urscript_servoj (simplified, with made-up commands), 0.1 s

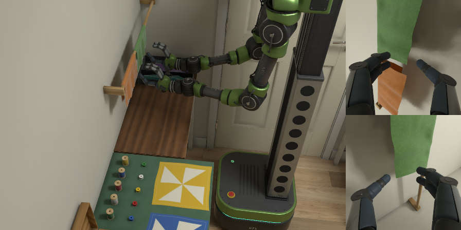R joints -15 -2 84 -87 -20 90, 657 -151 278, 84 -8 53, -53 5 85, 55, tips 0 -37 146, 12 36 146, -12 35 146. L joints -24 2 80 -88 -18 90, 662 43 280, 85 -8 53, 52 -5 -85, 55, tips 0 37 145, 12 -35 146, -12 -35 147. Torso joints 717. Base. Camera 297 1669 1506, 10 -73 -68, -99 -14 0
right: servoj([-0.2576, -0.0301, 1.4706, -1.5241, -0.3532, 1.5709])
right: rq_move(144)
right: set_thumb([0.000, -0.037, 0.146])
right: set_index([0.012, 0.036, 0.146])
right: set_middle([-0.012, 0.035, 0.146])
left: servoj([-0.4145, 0.0401, 1.3971, -1.5283, -0.3125, 1.5731])
left: rq_move(144)
left: set_thumb([0.000, 0.037, 0.145])
left: set_index([0.012, -0.035, 0.146])
left: set_middle([-0.012, -0.035, 0.147])
set_torso([0.717])
set_base([0.000, 0.000, 0.0000])

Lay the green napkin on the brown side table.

right: servoj([-0.2365, 0.0267, 1.4205, -1.5196, -0.3317, 1.5591])
right: rq_move(143)
left: servoj([-0.4013, 0.0859, 1.3492, -1.5532, -0.3003, 1.5939])
left: rq_move(143)
left: set_middle([-0.012, -0.036, 0.147])
